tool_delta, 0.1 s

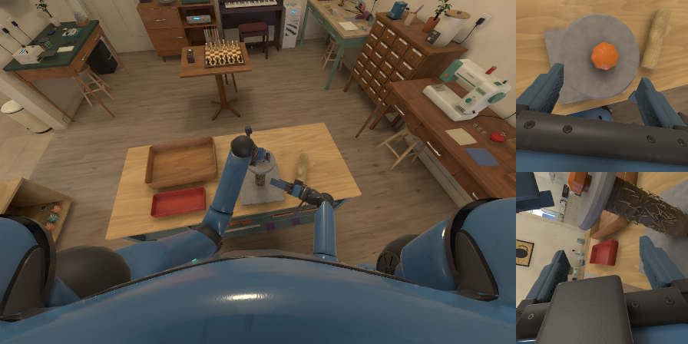R 89 721 371, -84 19 51, 42 82 39, 94. L -3 627 442, 20 88 43, 98 -13 -18, 94. Base. Camera 961, 0 86 51, 100 0 0

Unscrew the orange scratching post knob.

R513502497505509524500 L500500500
